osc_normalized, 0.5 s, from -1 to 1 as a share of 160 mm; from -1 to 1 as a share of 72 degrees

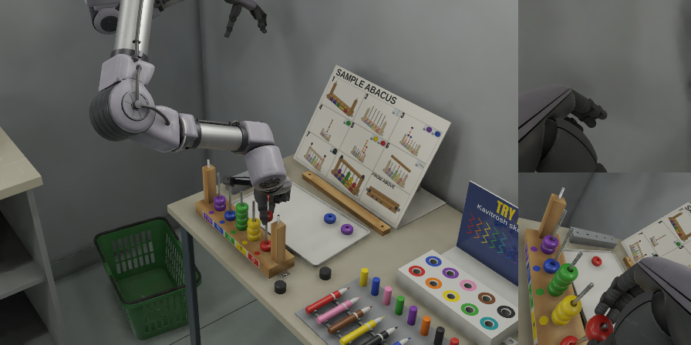R 219 -365 136, 0 0 -100, 49 87 0, 26, tips 15 26 124, 22 67 125, 5 67 125, -12 43 56, -28 40 51. L 425 338 290, 0 0 -100, -100 0 0, 96, tips 15 12 123, 26 -105 124, 5 -106 125, -16 -106 122, -40 -102 103. Base. Camera -230 -1516 1073, 29 78 -55, 93 -36 0

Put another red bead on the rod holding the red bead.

[-0.002, 0.000, -0.095, 0.000, 0.000, 0.000, 0.77, 0.000, -0.033, 0.008, 0.000, 0.010, 0.003, 0.000, 0.018, 0.007, 0.000, 0.000, 0.000, 0.000, 0.000, 0.000, 0.000, 0.000, 0.000, 0.000, 0.000, 0.000, -1.00, 0.000, 0.000, 0.000, 0.000, 0.000, 0.000, 0.000, 0.000, 0.000, 0.000, 0.000, 0.000, 0.000, 0.000, 0.000, 0.000, 0.000, 0.000]
